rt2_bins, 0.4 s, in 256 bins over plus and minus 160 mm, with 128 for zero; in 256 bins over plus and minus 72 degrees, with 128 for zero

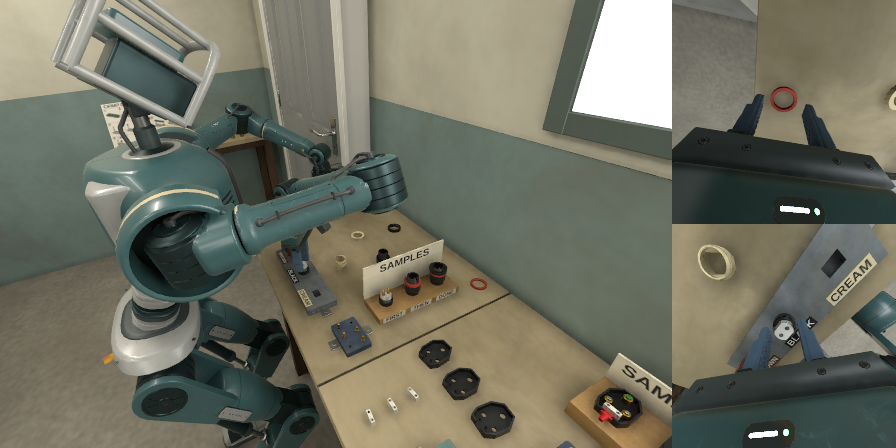R 278 -1 55, 0 -1 -100, -64 -77 0, 37. L 463 265 33, 0 0 -100, -5 -100 0, 54. Base. Camera 103 -684 598, 33 79 -53, 90 -43 -8

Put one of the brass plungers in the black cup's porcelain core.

0 128 126 136 128 127 124 169 128 128 128 128 128 128 129 128 128 128
